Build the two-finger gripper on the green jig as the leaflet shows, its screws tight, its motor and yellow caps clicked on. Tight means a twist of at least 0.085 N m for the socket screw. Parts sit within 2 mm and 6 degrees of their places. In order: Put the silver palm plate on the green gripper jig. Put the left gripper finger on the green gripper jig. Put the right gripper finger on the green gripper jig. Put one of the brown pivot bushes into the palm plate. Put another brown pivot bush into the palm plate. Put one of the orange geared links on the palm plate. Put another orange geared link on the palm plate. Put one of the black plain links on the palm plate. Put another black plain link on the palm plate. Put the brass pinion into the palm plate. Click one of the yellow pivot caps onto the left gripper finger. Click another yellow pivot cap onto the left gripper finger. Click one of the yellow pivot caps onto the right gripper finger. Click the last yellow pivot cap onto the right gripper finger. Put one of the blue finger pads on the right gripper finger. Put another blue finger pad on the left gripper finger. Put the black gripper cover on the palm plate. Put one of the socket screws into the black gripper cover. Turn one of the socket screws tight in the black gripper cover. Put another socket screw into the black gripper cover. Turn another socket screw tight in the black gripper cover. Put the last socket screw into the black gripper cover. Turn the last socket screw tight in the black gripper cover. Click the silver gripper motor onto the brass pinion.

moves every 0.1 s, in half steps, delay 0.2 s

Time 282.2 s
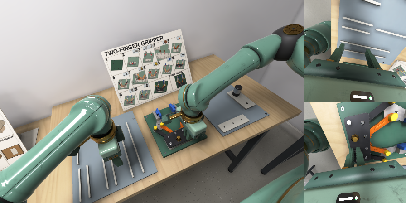C546 R521627324499600501467499594008e586550349 L458613303500600500461500592064e417568245

R501496497497618499500
R501496497500618500500
R501496497500618500500
R500496496498620501500
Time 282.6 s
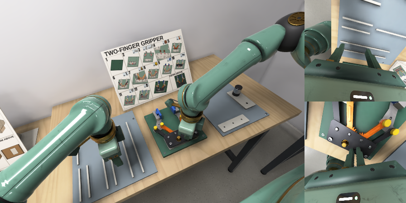C546 R521627324500600500552500586008e583541347 L458613303500600500461500592064e417568245

R500496496498620501500
R500496496498620501500
R500496496500610500515
R500496496500570500512
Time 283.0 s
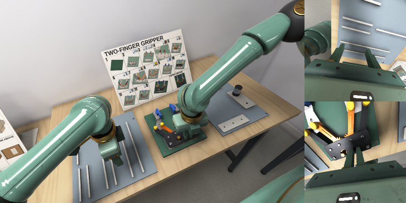C546 R521627325500600500599500514008e579532342 L458613303500600500461500592064e417568245

R499496498500526500500
hold
R501498502500490500500
R502498499500450500500
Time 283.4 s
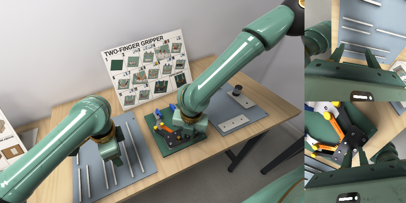C546 R521627324501600500596500471020e576527339 L458613303500600500461500592064e417568245

R501498497500406500500
R502498499500384500500
R503500501500382500500
R502500499502380499500
